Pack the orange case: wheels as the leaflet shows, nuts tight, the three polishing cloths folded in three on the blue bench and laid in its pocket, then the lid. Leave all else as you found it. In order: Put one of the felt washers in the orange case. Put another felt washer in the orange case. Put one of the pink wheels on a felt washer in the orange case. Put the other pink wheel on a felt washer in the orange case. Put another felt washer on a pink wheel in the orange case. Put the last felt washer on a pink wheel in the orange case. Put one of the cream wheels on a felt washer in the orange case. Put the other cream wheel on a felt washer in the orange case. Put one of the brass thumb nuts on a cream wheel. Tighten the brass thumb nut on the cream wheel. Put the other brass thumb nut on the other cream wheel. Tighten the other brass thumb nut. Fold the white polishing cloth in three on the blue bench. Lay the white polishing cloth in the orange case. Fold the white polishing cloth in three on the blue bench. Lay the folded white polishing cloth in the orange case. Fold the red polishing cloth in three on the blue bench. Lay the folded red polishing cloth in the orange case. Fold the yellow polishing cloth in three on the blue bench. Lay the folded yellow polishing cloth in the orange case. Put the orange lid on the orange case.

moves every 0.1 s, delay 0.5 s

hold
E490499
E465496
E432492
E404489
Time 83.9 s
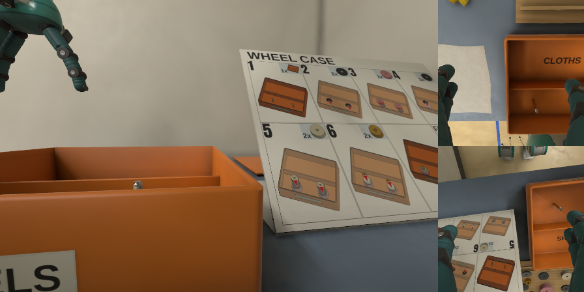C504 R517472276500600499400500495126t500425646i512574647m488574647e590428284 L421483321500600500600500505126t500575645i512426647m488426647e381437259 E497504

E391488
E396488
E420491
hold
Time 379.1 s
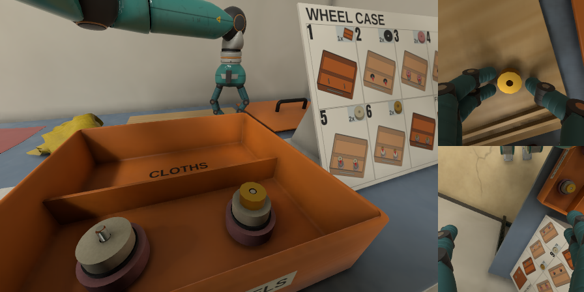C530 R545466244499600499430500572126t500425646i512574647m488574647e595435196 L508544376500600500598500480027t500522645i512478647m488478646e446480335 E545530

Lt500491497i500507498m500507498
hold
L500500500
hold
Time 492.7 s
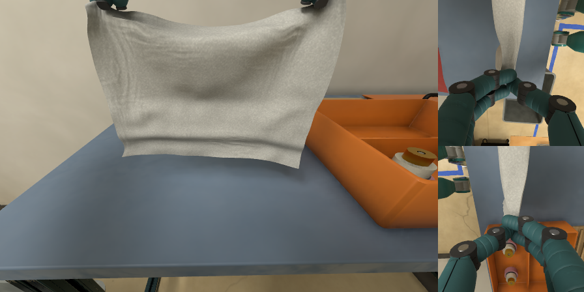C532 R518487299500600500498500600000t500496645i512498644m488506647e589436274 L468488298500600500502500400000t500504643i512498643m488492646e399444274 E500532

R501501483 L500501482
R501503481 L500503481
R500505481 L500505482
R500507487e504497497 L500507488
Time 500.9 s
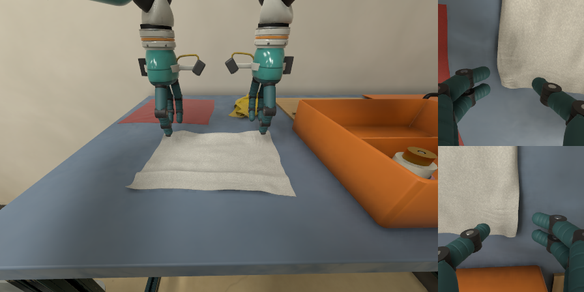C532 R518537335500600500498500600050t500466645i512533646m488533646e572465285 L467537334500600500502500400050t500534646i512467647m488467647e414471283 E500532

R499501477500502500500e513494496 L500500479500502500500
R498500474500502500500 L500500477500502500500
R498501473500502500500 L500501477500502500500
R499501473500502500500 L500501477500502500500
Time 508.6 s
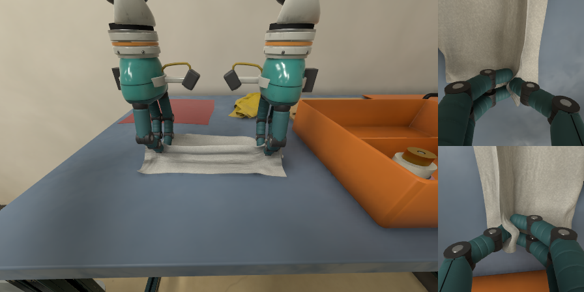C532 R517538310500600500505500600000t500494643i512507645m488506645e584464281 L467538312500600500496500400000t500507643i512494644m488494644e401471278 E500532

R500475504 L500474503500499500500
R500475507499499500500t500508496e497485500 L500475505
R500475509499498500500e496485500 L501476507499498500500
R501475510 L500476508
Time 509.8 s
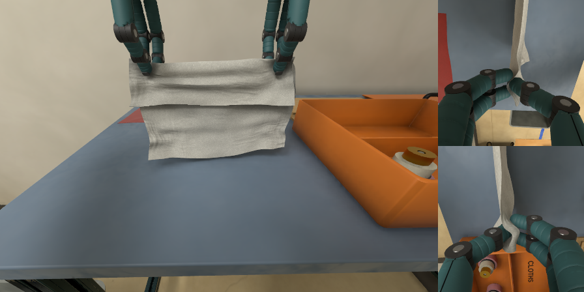C532 R517504318500600500499500600000t500494643i512507645m488507645e582448280 L467504317500600499501499400000t500507643i512494644m488494644e404454279 E500532

R500496513 L500497513
R500497510 L500498509
R500499507 L500498506
L500499503
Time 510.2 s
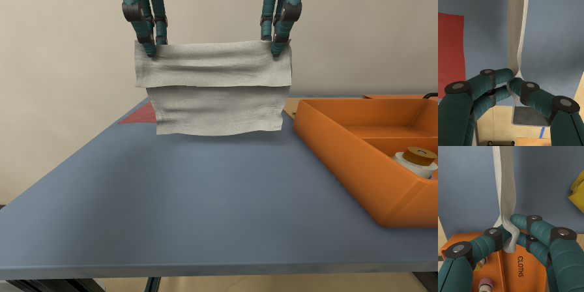C532 R518499327500600499498501600000t500494643i512507645m488507645e577446282 L468499327500600499502499400000t500507643i512494644m488494644e410452281 E500532

hold
hold
hold
R500500500
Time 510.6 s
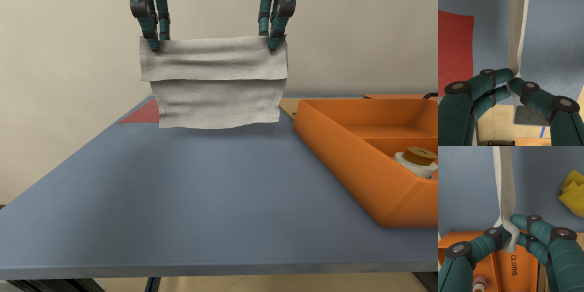C532 R518498332500600500498500600000t500494643i512507645m488507645e573446283 L468497331500600499503499400000t500507643i512494644m488494644e413451282 E500532

hold
hold
hold
hold
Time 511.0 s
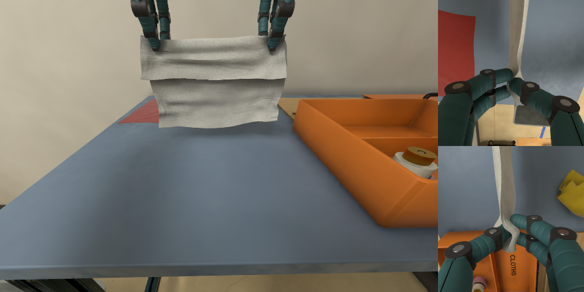C532 R518498332500600500498500600000t500494643i512507645m488507645e573446283 L468497331500600499503499400000t500507643i512494644m488494644e413451282 E500532

hold
hold
hold
hold
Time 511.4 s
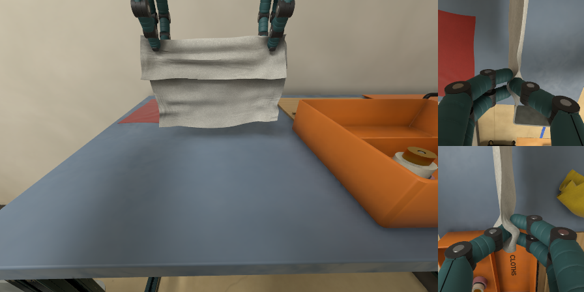C532 R518498332500600500498500600000t500494643i512507645m488507645e573446283 L468497331500600499503499400000t500507643i512494644m488494644e413451282 E500532

hold
hold
hold
hold
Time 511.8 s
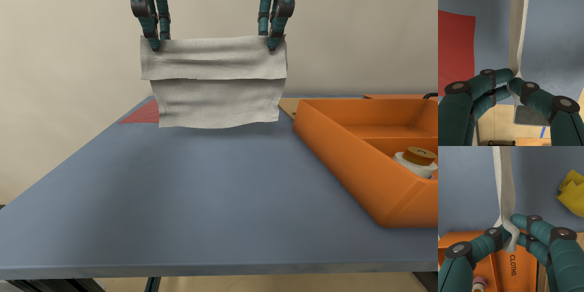C532 R518498332500600500498500600000t500494643i512507645m488507645e573446283 L468497331500600499503499400000t500507643i512494644m488494644e413451282 E500532

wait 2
R500502500 L500502500
R500503500 L500503500
R500505500 L500505500
R500506499 L500506500
R500508499 L500508499
R500509499 L500509498
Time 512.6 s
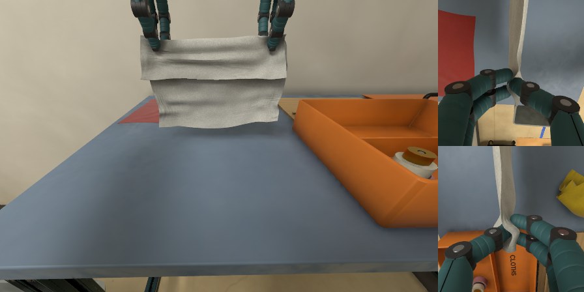C532 R518498332500600500498500600000t500494643i512507645m488507645e573446283 L468497331500600499503499400000t500507643i512494644m488494644e413451282 E500532

R500510498e502501499 L500510498501500500500
R500511497500499500500 L500510497
R500510495 L500510494
R500512493 L500512492
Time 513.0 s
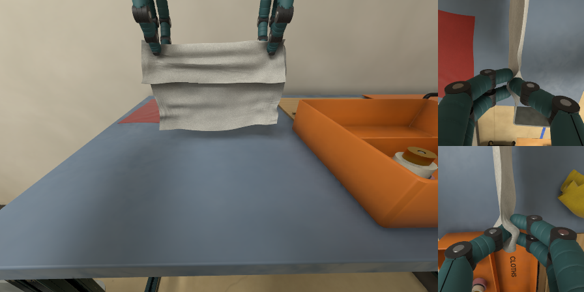C532 R517501332500600500498500600000t500494643i512507645m488507645e574448283 L468500331500600499503499400000t500507643i512494644m488494644e413452282 E500532

R500510492 L501510491
R500510490 L500510490
R500510488 L500509489
R500509488 L500509489
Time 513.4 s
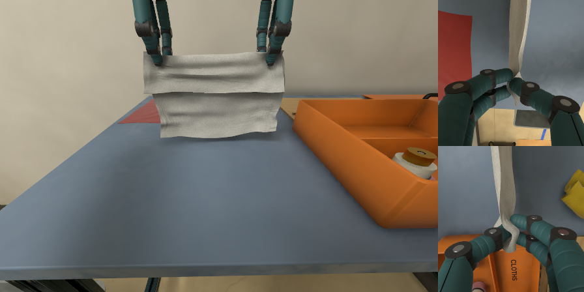C532 R517504331500600500498500600000t500494643i512507645m488507645e574448283 L468504330500600500502500400000t500507643i512494644m488494644e411454281 E500532

R500509489 L500509488
R500510489 L500509488
R500509488 L500508489
R500509488 L500509489
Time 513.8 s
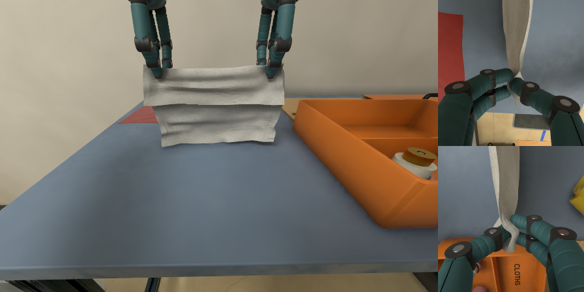C532 R517510327500600500497500600000t500494643i512507645m488507645e578451282 L468509325500600500502500400000t500507643i512494644m488494644e408457280 E500532

R501509489 L500509488
R501509488 L500509488
R500509488 L500508489
R500509489 L500509489
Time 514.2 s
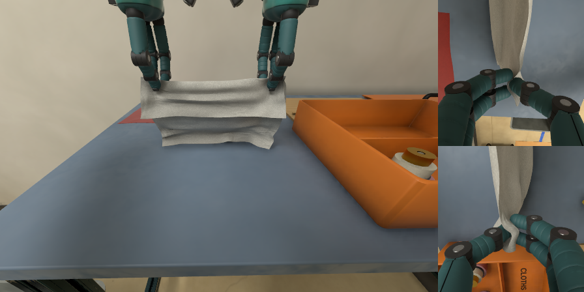C532 R517514322500600500497500600000t500494643i512507645m488507645e580452282 L468513321500600500502500400000t500507643i512494644m488494644e405458280 E500532

R500509489 L501510488
R500509488 L501509489
R500509489 L500508490
R500508490e503499499 L500508490
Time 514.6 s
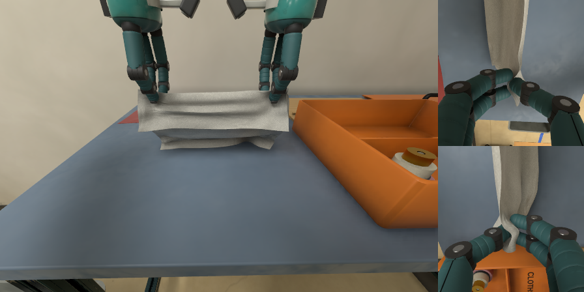C532 R518517317500600500497500600000t500494643i512507645m488507645e583454281 L468516316500600500502500400000t500507643i512494644m488494644e403460279 E500532

R500507491 L500508491
R500506493 L500506493
R501506494 L500505494
R501505495 L500504495
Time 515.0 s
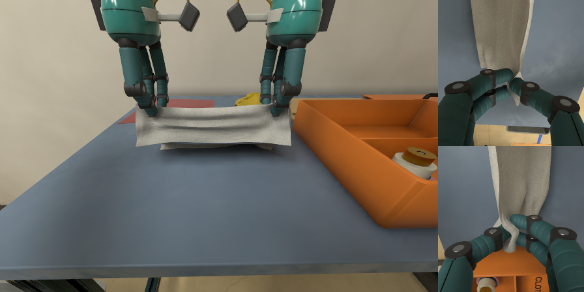C532 R518521312500600500497500600000t500494643i512507645m488507645e585456280 L468521310500600500502500400000t500507643i512494644m488494644e401462278 E500532

R500503496 L500503496
R500502497 L500502497
L500502499
L500501500501500500500
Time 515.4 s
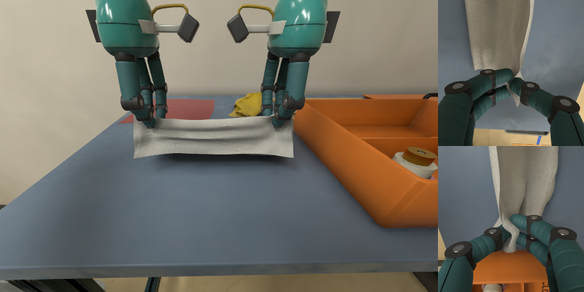C532 R518524308500600499497501600000t500494643i512507645m488507645e587456280 L468523307500600500502500400000t500507643i512494644m488494644e399464277 E500532

R500500500501500500500
hold
hold
hold
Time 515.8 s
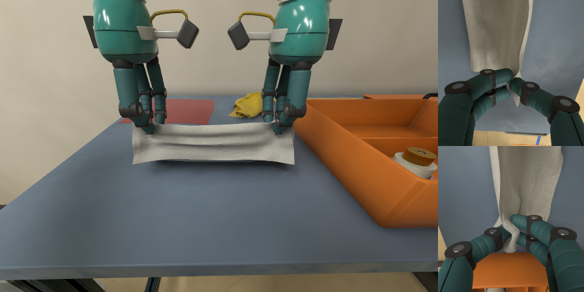C532 R518526306500600499497501600000t500494643i512507645m488507645e587457279 L468525305500600500502500400000t500507643i512494644m488494644e399465277 E500532

hold
R500500502499500500500 L500501501499500500500
R500501503 L500502502
R500503504498501500500 L500503504498500500500
